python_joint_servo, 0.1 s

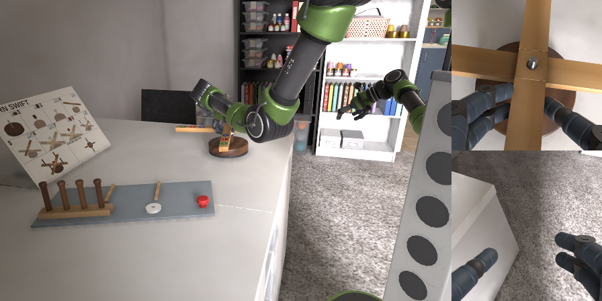R joints 31 -16 126 51 -82 63, 482 -329 146, 68 -18 -71, -26 -97 0, 59, tips 0 -39 145, 12 37 146, -12 37 146. L joints 4 24 76 53 -97 49, 684 128 109, 50 -33 -80, -53 -85 1, 26, tips 0 23 144, 12 -20 146, -12 -21 146. Torso joints 588. Base. Camera -390 728 511, 81 -45 -37, -49 -87 -1
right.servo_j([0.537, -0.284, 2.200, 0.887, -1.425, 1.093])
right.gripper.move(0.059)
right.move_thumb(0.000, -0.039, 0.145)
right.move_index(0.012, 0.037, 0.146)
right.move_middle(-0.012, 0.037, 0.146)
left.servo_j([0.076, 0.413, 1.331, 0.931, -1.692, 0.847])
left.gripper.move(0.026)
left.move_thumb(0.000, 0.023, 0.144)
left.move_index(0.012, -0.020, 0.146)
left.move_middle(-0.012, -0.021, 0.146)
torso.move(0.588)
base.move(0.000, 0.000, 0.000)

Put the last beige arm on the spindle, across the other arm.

right.servo_j([0.538, -0.285, 2.200, 0.889, -1.425, 1.092])
right.gripper.move(0.060)
right.move_index(0.012, 0.038, 0.146)
right.move_middle(-0.012, 0.038, 0.146)
left.servo_j([0.079, 0.405, 1.347, 0.933, -1.696, 0.849])
left.gripper.move(0.011)
left.move_thumb(0.000, 0.003, 0.137)
left.move_index(0.012, -0.002, 0.140)
left.move_middle(-0.012, -0.002, 0.139)
